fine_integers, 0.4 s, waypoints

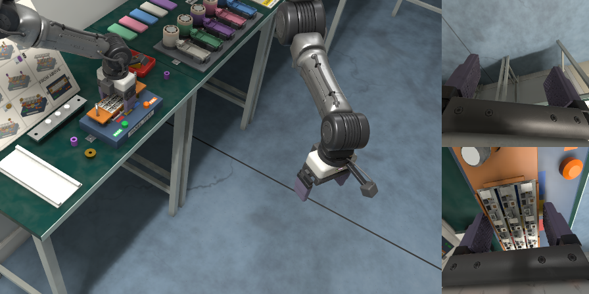R -53 -161 62, 0 0 -100, 86 51 0, 74. L 512 105 212, 0 0 -100, 0 -100 0, 94. Base. Camera 906 -474 1022, -53 39 -75, 48 87 12
-5325,-16067,6238,-15571,-27255,-16,7380,51231,10482,21195,31414,-1,-10,9400,0,0,0

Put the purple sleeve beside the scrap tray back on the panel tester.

-5669,-15389,10244,-15556,-27252,-16,3380,51235,10481,21204,31414,-1,-8,9400,3,1,0
